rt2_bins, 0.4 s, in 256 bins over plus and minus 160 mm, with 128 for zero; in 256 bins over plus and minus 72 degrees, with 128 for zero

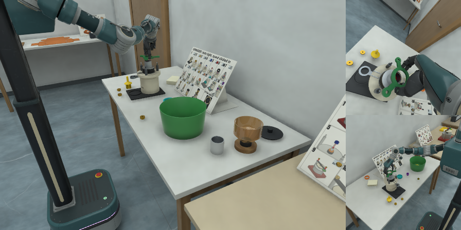R 572 159 983, -1 -2 -100, 16 99 -2, 61, tips 14 8 124, 23 84 125, 6 84 125, -10 43 56, -22 42 50. Base. Camera 110 -1186 1333, 36 80 -48, 90 -43 -4

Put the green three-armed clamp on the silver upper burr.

0 128 128 123 128 128 129 132 128 128 128 128 128 128 128 128 128 128 128 128 128 128 128 128 128 128
